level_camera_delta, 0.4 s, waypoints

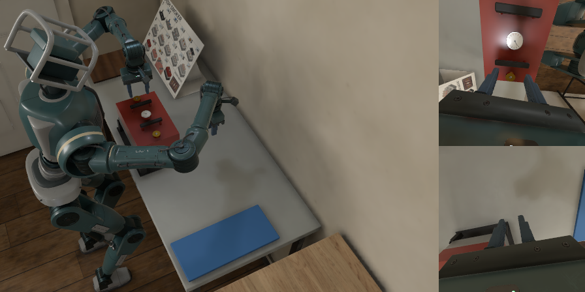R 12 1323 1157, 0 100 0, 46 0 -89, 28. L -275 1267 1291, -1 100 1, -94 0 -35, 54. Base. Camera 2319, 2 78 63, 100 -3 0

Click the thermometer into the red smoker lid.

R500500500500500500500 L465475565499500499500 B500500500
